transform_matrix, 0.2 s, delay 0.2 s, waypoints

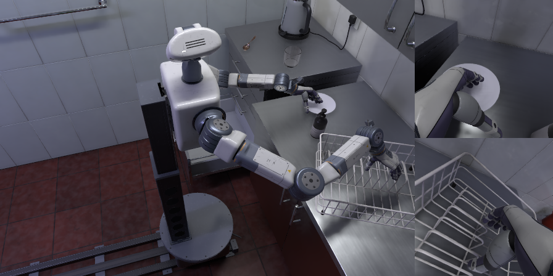R 711 -380 1010, 0 0 -100, 87 -49 0, 80, tips 15 0 125, 21 94 125, 4 94 125, -12 95 122, -28 95 107. L 697 111 943, 31 -64 -71, -90 -43 0, 96, tips 15 11 123, 21 -104 125, 4 -105 125, -13 -105 122, -28 -103 103. Base. Camera -142 -949 2077, 16 66 -74, 96 -28 -3
right matrix: 0.487 0.874 -0.001 0.711 0.874 -0.487 -0.003 -0.380 -0.004 0.001 -1.000 1.010; gripper: 0.080; thumb: 0.015 0.000 0.125; index: 0.021 0.094 0.125; middle: 0.004 0.094 0.125; ring: -0.012 0.095 0.122; little: -0.028 0.095 0.107
left matrix: 0.308 -0.900 0.307 0.697 -0.637 -0.435 -0.636 0.111 0.707 0.000 -0.708 0.943; gripper: 0.096; thumb: 0.015 0.011 0.123; index: 0.021 -0.104 0.125; middle: 0.004 -0.105 0.125; ring: -0.013 -0.105 0.122; little: -0.028 -0.103 0.103
base: 0.000 0.000 0.000

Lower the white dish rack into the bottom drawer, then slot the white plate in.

right matrix: 0.486 0.874 -0.002 0.711 0.874 -0.486 -0.002 -0.380 -0.003 -0.001 -1.000 0.982; gripper: 0.081; thumb: 0.015 -0.001 0.125; middle: 0.004 0.095 0.125
left matrix: 0.313 -0.897 0.311 0.691 -0.635 -0.441 -0.634 0.118 0.706 0.001 -0.708 0.918; thumb: 0.015 0.011 0.124; middle: 0.004 -0.104 0.125; little: -0.028 -0.104 0.102
base: 0.000 0.000 -0.001
